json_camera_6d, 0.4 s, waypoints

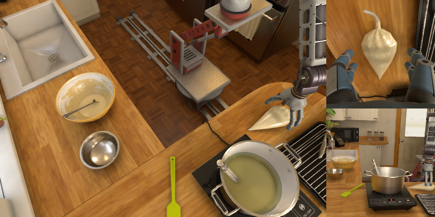R 522 18 890, 6 51 86, 40 77 -49, 124, tips 18 -70 147, 18 70 147, -18 70 147, -18 -70 147. Base. Camera 875, -5 -51 -86
{"arm": {"position": [0.522, 0.018, 0.890], "rotation": [0.916, -0.370, 0.157, 0.397, 0.775, -0.492], "gripper": 0.124, "thumb": [0.018, -0.070, 0.147], "index": [0.018, 0.070, 0.147], "middle": [-0.018, 0.070, 0.147], "ring": [-0.018, -0.070, 0.147]}, "base": [0.000, 0.000, 0.000]}

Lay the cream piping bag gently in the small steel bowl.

{"arm": {"position": [0.523, 0.044, 0.930], "rotation": [0.919, -0.360, 0.159, 0.389, 0.773, -0.501], "gripper": 0.111, "thumb": [0.018, -0.064, 0.147], "index": [0.018, 0.064, 0.146], "middle": [-0.018, 0.064, 0.146], "ring": [-0.018, -0.064, 0.146]}, "base": [0.000, 0.000, 0.000]}
